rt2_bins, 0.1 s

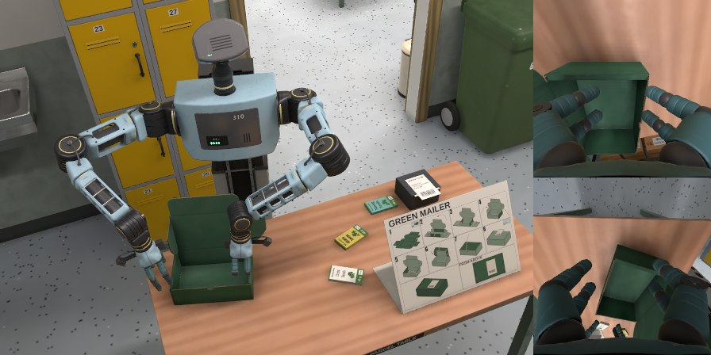R 452 -239 951, -3 16 -99, -95 -32 -3, 79, tips 19 -48 131, 19 48 131, -19 48 131, -19 -48 131. L 426 5 914, 1 -8 -100, 100 -3 1, 53, tips 19 35 118, 19 -34 118, -19 -34 118, -19 34 118. Base. Camera 1525 137 2223, -76 -2 -65, 4 100 -8

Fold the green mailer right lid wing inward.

0 130 133 126 128 127 143 76 128 128 128 128 128 128 128 128 128 128 128 128 127 138 132 126 128 128 111 128 129 129 128 127 130 128 127 130 128 129 131 128 128 128
